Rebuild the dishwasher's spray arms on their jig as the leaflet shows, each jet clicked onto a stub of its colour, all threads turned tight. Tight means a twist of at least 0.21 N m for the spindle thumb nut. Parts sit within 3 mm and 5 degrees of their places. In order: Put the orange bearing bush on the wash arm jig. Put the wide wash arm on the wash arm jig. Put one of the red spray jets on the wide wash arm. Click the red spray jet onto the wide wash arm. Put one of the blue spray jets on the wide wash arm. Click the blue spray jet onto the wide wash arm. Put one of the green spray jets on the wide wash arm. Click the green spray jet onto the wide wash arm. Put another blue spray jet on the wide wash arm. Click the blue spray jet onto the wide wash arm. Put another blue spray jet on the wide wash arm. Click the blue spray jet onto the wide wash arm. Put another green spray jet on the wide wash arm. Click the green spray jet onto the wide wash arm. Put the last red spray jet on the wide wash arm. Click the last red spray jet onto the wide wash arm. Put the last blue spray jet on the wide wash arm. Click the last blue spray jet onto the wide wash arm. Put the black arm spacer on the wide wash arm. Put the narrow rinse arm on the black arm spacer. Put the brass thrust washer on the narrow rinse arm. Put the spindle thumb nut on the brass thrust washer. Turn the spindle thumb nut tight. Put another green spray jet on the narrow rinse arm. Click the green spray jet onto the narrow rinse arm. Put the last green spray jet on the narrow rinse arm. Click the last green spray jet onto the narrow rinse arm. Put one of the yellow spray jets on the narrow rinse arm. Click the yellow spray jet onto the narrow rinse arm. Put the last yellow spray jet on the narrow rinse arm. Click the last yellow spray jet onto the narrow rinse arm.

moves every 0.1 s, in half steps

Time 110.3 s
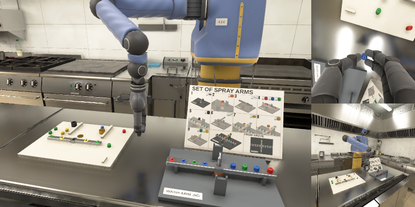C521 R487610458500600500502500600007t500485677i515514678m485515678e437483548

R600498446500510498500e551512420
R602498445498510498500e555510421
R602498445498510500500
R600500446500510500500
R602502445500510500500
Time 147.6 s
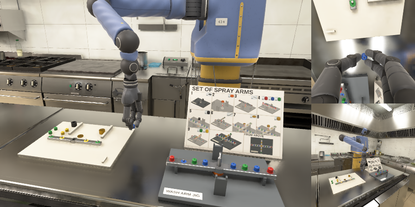C521 R478609471500600500534500594008t500484676i515514678m485514678e429482562

R585488428498492500500
R585492430498492500500e550498414
R585494428498492500500
R585496428498492500500
R585502428500492500500
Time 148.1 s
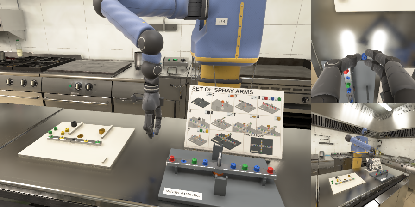C521 R500608452500600500527500596008t500484676i515514678m485514678e444482538

R585504428500492500500
R585506428498490500500e571508420
R583506431498492500500e572508422
R578506436498494500500e571514431
R570510445498496500500e565518442
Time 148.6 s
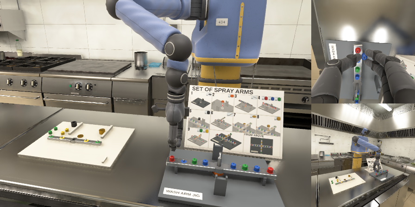C521 R520611434500600501521499598008t500484676i515514678m485514678e463484517

R552510458e551516456
R534510472
R520508484
R513512494
R508506499
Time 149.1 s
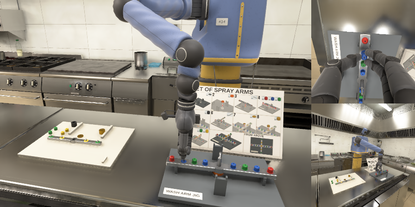C521 R529615427500600500520500598008t500484676i515514678m485514678e472487510

hold
R502496502500498500500
hold
R502496502500500500500
hold
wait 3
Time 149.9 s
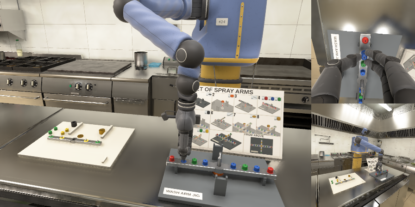C521 R529615427500600500519500598008t500484676i515514678m485514678e472487510

R503504504
R505512503
R504516501
R502512502
R502512502
